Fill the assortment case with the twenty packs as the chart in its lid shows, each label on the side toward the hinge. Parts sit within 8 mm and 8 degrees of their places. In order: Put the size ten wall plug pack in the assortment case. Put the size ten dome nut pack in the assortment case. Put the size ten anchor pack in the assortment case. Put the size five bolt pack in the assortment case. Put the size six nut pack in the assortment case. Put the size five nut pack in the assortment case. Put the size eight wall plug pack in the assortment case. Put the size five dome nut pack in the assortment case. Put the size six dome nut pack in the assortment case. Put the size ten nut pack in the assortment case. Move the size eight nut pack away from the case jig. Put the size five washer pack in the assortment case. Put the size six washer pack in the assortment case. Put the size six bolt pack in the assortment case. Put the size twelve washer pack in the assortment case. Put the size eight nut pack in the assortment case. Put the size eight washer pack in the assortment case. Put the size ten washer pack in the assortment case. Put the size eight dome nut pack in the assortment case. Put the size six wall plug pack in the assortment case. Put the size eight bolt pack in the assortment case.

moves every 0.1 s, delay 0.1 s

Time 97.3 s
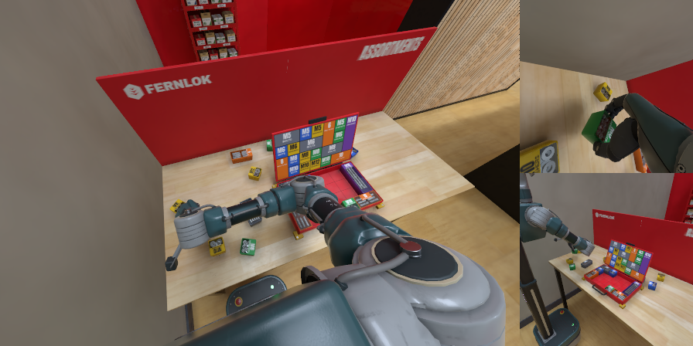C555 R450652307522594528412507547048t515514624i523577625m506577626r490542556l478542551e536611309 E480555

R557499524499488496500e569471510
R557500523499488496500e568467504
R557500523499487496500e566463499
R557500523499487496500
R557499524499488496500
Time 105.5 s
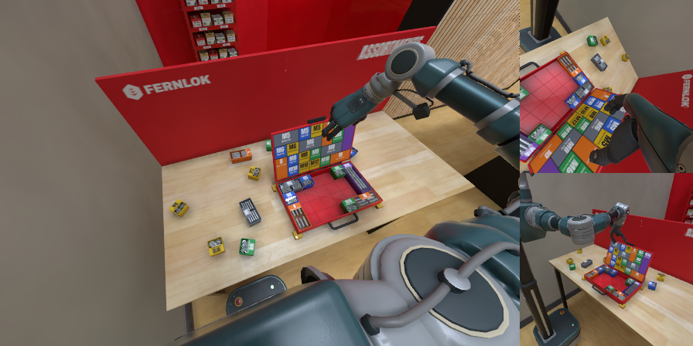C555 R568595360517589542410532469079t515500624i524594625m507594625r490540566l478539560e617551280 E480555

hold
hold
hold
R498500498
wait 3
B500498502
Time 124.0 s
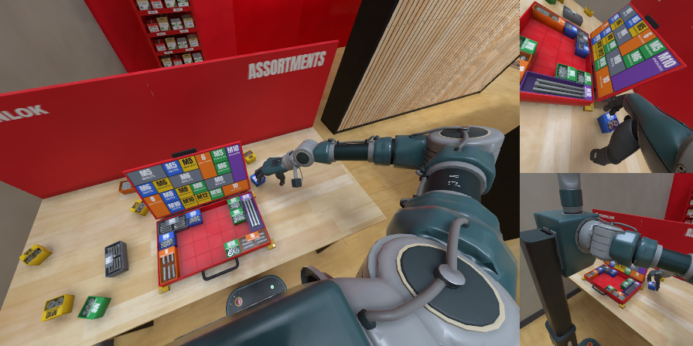C555 R513653348501600504402500518075t515501624i524591626m506591625r490540566l478539560e598565307 E480555

R476515540493471498500e444529534
R471512532492469499500
R472509520492469498500
R477507509492469498500
R484503502494473498500
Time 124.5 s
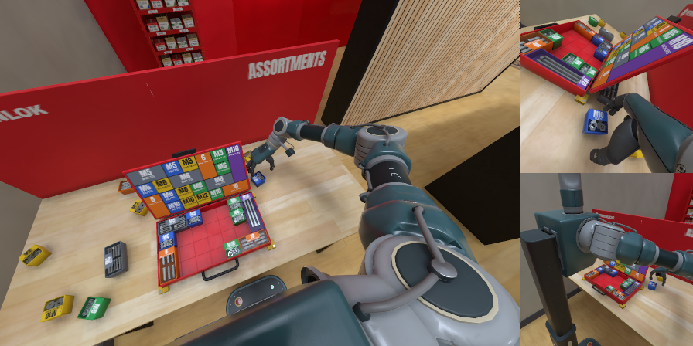C555 R503660366506600492405503468075t515501624i524591626m506591625r490540566l478539560e568578322 E480555

R490501499495479498500
R495500498497488498500
hold
hold
hold
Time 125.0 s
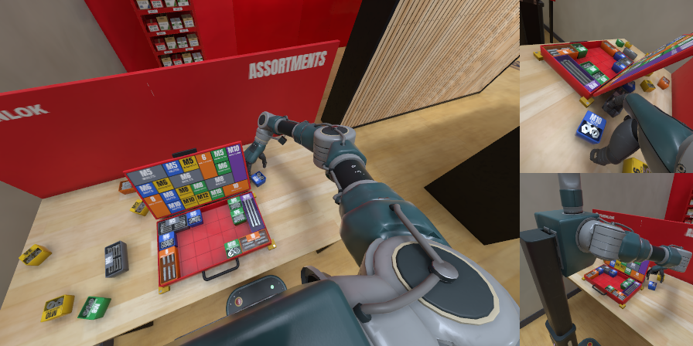C555 R498661366511598487420501440075t515501624i524591626m506591625r490540566l478539560e548582327 E480555

R500499498500500500500
R500503496t500505500i500498500m500496500
R502513489t500511500i500492500m500490500
R505520484t500513500i500489500m500488500
R504517488t500512500i500489500m500488500
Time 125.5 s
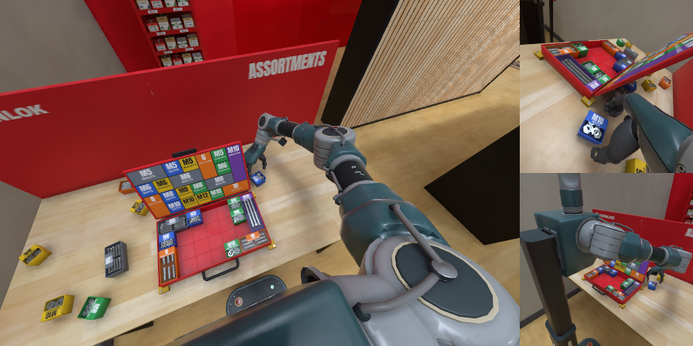C555 R499663365511598486420501440066t515506624i524588626m506587625r490540566l478539560e549583326 E480555

R501509495t500511500i500489500m500488500
R500504498t500499500i500495500m500499500
Rt500507499i499498499m500497498r500500499l501500499
Rt501515498i499496499m500495498r500500497l501500497
Rt501520497i499494499m500492498
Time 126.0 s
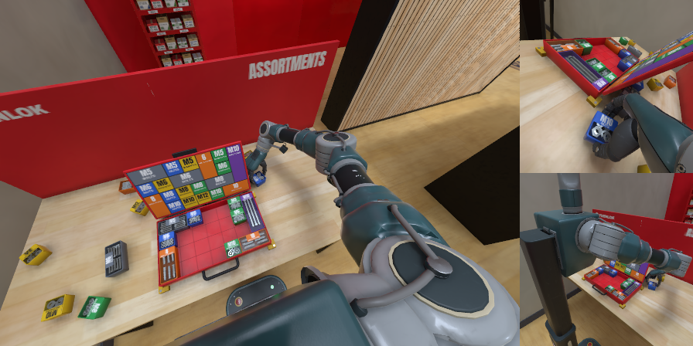C555 R500668363511598486420501440050t515513624i524578626m506578625r490540566l479539560e550586325 E480555

Rt501518497i499493499r500500497l501500497
Rt501519497i499490499m500489498r500500497l501500497
R499500498
Rr500500497l500500498
Rl500500498
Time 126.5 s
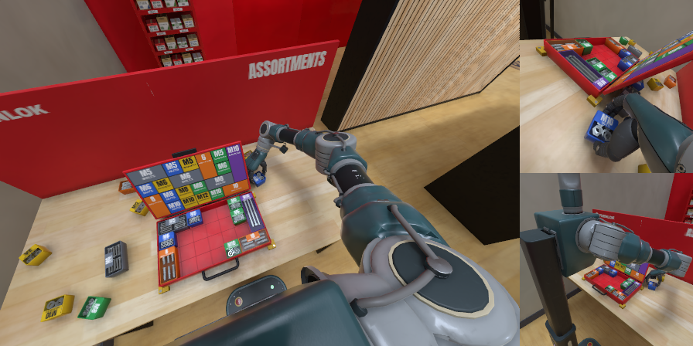C555 R500668362511598486420501440048t515515624i524578625m507578625r490540561l479539555e550586325 E480555

R497495501500499500500r500501497
R491479511500497500500
R492470516500499500500r500501498l500501499e483484508
R514481505502507499500
R537499490503515498500
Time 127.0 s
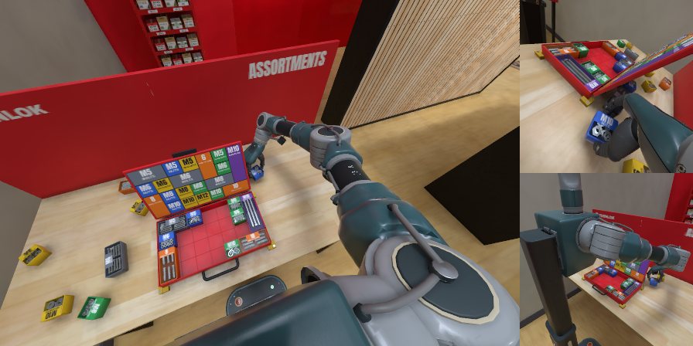C555 R498661367511598487421501439048t515515624i524578625m507578625r490541557l479540552e546582326 E480555

R539510478502517499500r499501499l500501499
R526514472501516500500
R516516470501514500500
R512512470501515500500e537497483
R505493465500520500500
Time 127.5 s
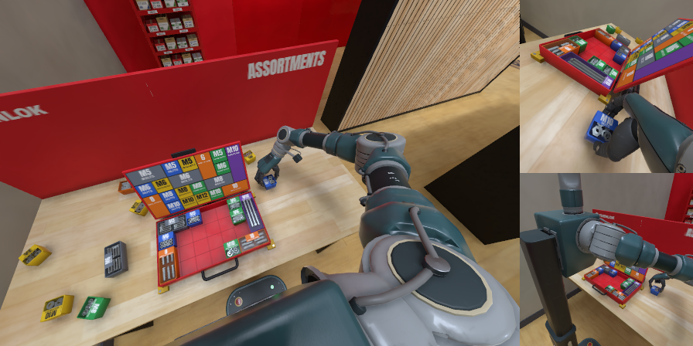C555 R513667355509599487407504464048t515515624i524578625m507578625r490542556l478541551e573581320 E480555

R496471459499527500500
R484459458499528500500
R473458461499526499500
R464467466498523498500
R460477469497521498500e493486509
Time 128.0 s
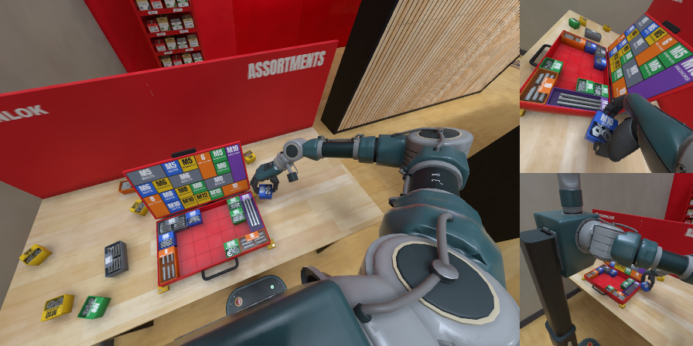C555 R505652336503599484401505509048t515515624i524578625m507578625r490542556l478541551e592570311 E480555

R457487470497518497500e483495515
R454494470497517495500
R452501469496517494500
R451505470496517494500
R451507469497517495500
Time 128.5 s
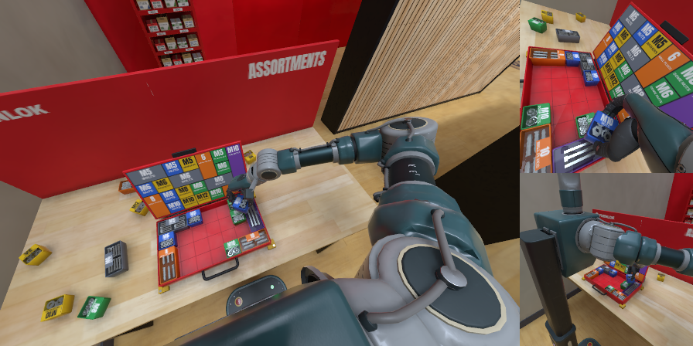C555 R482648321505597477409514540048t515515624i524578625m507578625r490542556l478541551e582570319 E480555

R452507467497517495500
R455506464497518496500
R458504461498520496500e448528503
R462501457498521496500e446528498
R464499454499522497500e445529493
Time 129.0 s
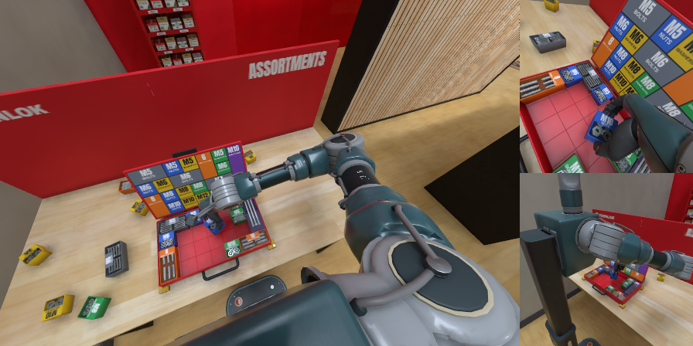C555 R458652302504595470429524566048t515515624i524578625m507578625r490542556l478541551e555586324 E480555

R465500452498524497500e441531486
R463501449498525497500e436532477
R466503454498523497500e443528474
R476504468498515498500
R487504484498508499500
